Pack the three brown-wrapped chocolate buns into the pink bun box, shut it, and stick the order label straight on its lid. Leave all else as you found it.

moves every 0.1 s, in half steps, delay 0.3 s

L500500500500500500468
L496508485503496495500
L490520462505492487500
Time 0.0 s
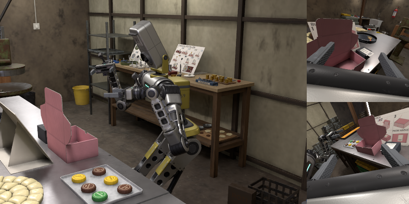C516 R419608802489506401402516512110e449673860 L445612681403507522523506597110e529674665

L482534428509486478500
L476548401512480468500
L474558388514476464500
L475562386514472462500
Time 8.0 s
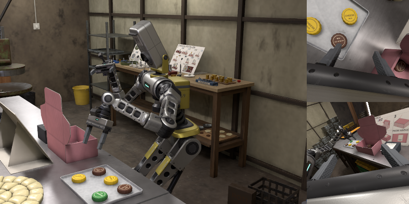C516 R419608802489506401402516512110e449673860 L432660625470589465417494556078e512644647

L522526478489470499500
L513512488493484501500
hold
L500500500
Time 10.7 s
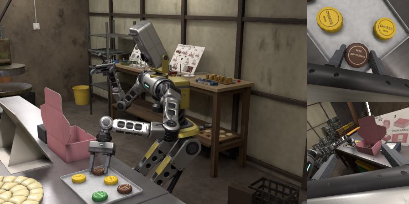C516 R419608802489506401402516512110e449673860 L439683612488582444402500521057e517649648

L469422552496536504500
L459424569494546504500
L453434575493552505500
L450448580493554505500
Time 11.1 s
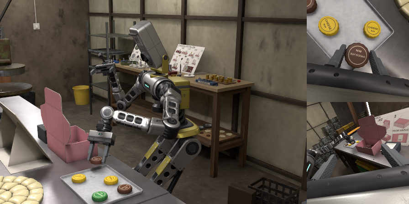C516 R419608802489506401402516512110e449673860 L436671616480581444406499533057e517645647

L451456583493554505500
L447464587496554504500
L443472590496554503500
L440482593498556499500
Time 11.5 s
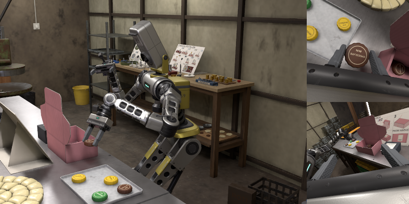C516 R419608802489506401402516512110e449673860 L426657633457577452425499566057e516643646

L436494595500556496500
L430504595501554494500
L425512595501554494500
L424516592502554492500
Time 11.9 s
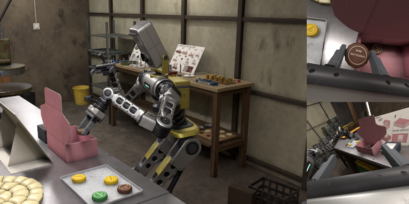C516 R419608802489506401402516512110e449673860 L414652653441576472458501591057e508644648

L423520591502552492500
L431520579502546492500
L447518561501536494500
L466512537500522496500
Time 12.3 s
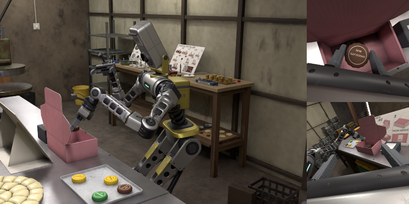C516 R419608802489506401402516512110e449673860 L397655673439579498498501600057e492647653

L486504515501510498500
hold
hold
hold
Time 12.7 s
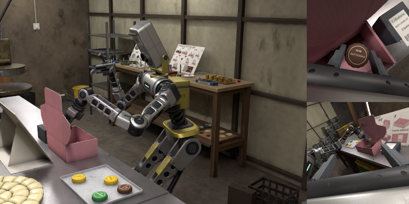C516 R419608802489506401402516512110e449673860 L387658685444582512521500598057e479647661

L496524500
L490552502
L487576504
L485584504
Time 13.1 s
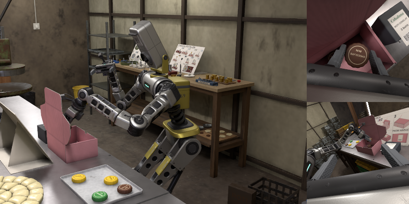C516 R419608802489506401402516512110e449673860 L387658685444582513522500598057e479647661

L487574504
L489556504
L492540503
L495530502
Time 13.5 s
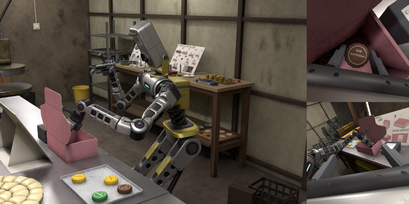C516 R419608802489506401402516512110e449673860 L384675686444582513522500598057e481652662

L497520501
L497514501
hold
hold
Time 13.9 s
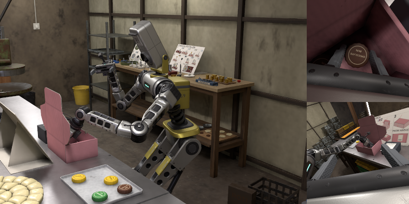C516 R419608802489506401402516512110e449673860 L382683686444582513522500598057e481656664

hold
hold
L500500500500500500512
hold
hold
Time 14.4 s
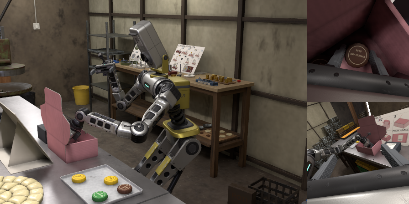C516 R419608802489506401402516512110e449673860 L382684686444582513522500598057e481657665

hold
L500498500
L503490499
L507476495500498500500
L518456487498496499500
L530438480498492499500
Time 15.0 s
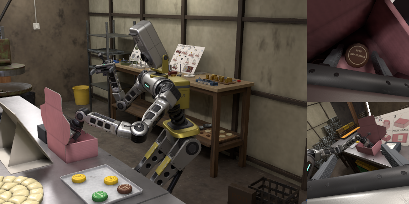C516 R419608802489506401402516512110e449673860 L382684686444582513522500598069e481657665

L550428463499484497500e526480471
L567428447497476496500
L579436432496470494500
L584446426496468494500
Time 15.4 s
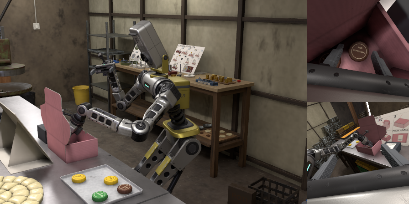C516 R419608802489506401402516512110e449673860 L386675684444582510518500598069e483653662

L589456422496466494500
L591462418497462492500
L587470412497460492500
L583476407500458491500
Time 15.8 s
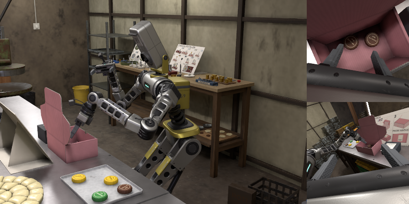C516 R419608802489506401402516512110e448673860 L402661670446584497498502600069e493648653

L579484401501456489500
L575492397504456488500
L567504390505454489500
L560512389505452491500
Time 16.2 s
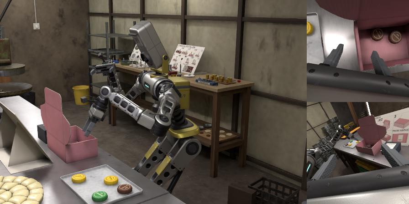C516 R419608802489506401402516512110e448673860 L421654652453586480469505595069e508641647

L559520391504450493500
L561524392503448499500
L562528395499448502500
L566530397499450502500
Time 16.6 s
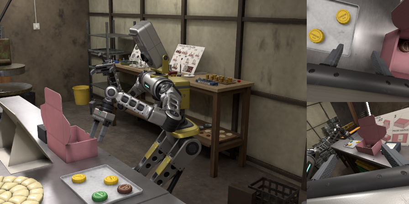C516 R419608802489506401402516512110e448673860 L436654628469590470439505579069e518635644

L567532399498450504500
L568532400496448504500
L568532400496448504500
L567534406495450506500
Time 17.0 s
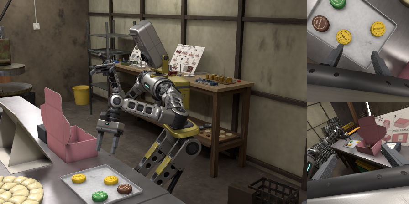C516 R419608802489506401402516512110e448673860 L450660605482591462413504550069e526632644

L556528425496458504500
L540520446496470503500
L518510473497484501500
L505504491
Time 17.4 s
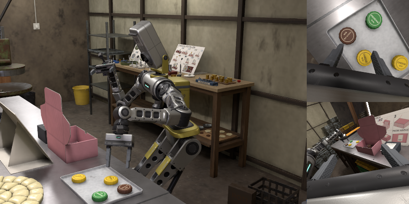C516 R419608802489506401402516512110e448673860 L465667584495589455401501513069e529630644

L500500500
hold
L500502500500500500509
L498516495500498500500
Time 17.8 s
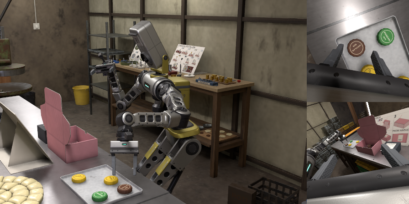C516 R419608802489506401402516512110e448673860 L470670576501588453400500498069e528632644

L499532488500494500500
L500544487500492500500
L500548487500490500500
L500542487500490500500
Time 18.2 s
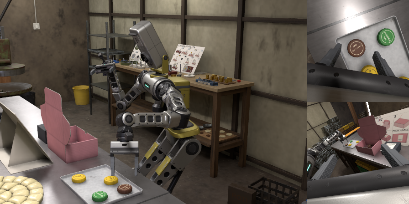C516 R419608802489506401402516512110e448673860 L470671576501588453400500498078e528632644

L499532488500494500500
L502520492498496499500
L500514496
L501508498500498500500
